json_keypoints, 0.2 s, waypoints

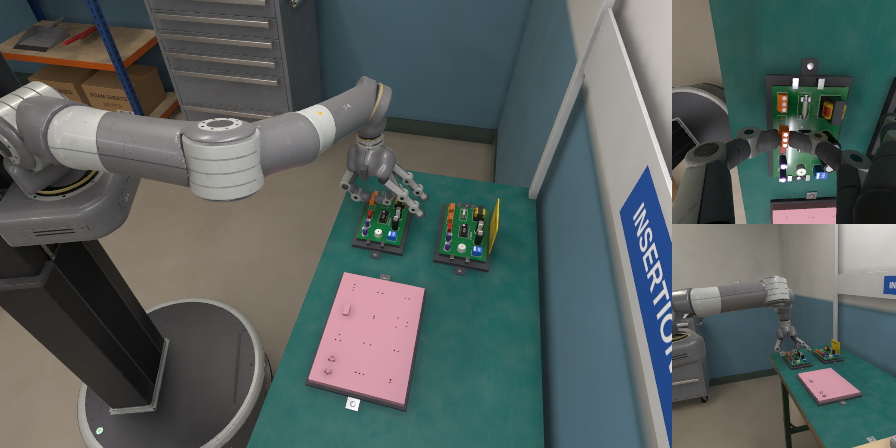R 662 112 48, 5 -2 -100, 93 -37 5, 7, tips 0 -17 157, 30 122 159, 0 13 160, -30 123 158. Camera 539 -675 811, 2 69 -73, 100 -8 -4
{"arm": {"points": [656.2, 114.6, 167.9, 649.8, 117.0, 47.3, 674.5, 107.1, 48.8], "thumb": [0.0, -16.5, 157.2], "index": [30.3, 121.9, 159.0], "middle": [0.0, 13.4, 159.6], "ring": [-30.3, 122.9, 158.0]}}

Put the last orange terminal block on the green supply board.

{"arm": {"points": [655.5, 116.8, 157.8, 652.9, 117.5, 37.4, 671.7, 110.6, 38.7], "thumb": [0.0, -11.4, 155.1], "index": [30.3, 121.3, 159.2], "middle": [0.0, 6.1, 155.3], "ring": [-30.3, 123.2, 157.8]}}
